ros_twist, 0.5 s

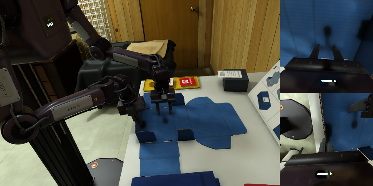R 355 -25 843, 14 1 -99, 99 1 14, 3. L 474 65 815, 0 0 -100, -100 1 0, 44. Base. Camera 486 -655 1405, -13 83 -54, 99 6 -15

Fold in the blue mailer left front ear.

right_twist: {linear: {x: -0.001, y: 0.001, z: 0.000}, angular: {x: 0.00, y: 0.00, z: 0.00}}
right_gripper: {position: 0.000}
left_twist: {linear: {x: -0.106, y: 0.086, z: 0.141}, angular: {x: 0.00, y: -0.21, z: 0.01}}
left_gripper: {position: 0.052}
cmd_vel: {linear: {x: 0.000, y: 0.000}, angular: {z: 0.000}}
